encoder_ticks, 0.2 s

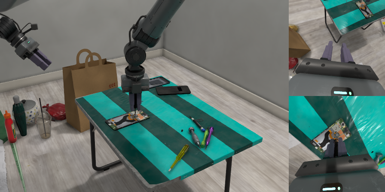R joints -17 85 -45 121 -34 -31 -91, 163 -410 53, 0 0 -100, 27 -96 0, 13. L joints 44 41 -87 113 -34 -16 -134, 319 -19 137, 3 -69 -72, -100 -4 0, 29. Torso joints 159. Base. Camera -843 -553 637, 88 10 -47, 11 -99 0
1857,3015,1540,3420,1663,1695,1015,13,2551,2520,1061,3333,1666,1867,519,29,159,0,0,2048

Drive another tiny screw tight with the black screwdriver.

1856,3011,1539,3417,1665,1693,1020,0,2551,2520,1061,3333,1666,1867,519,29,159,0,0,2048
